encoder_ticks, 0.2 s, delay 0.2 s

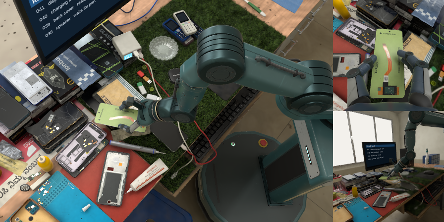R joints 0 7 61 119 11 -47 81, 617 -79 84, 70 -22 -67, -20 -97 11, 46, tips 0 -31 122, 10 24 122, -10 34 124. Torso joints 728. Camera 601 328 955, -12 -43 -89, -99 7 10
2045,2128,2739,3401,2169,1509,2970,46,0,-31,122,10,24,122,-10,34,124,728

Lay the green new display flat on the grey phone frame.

2119,2070,2745,3391,1872,1509,2977,31,0,-25,121,10,24,122,-10,24,122,728
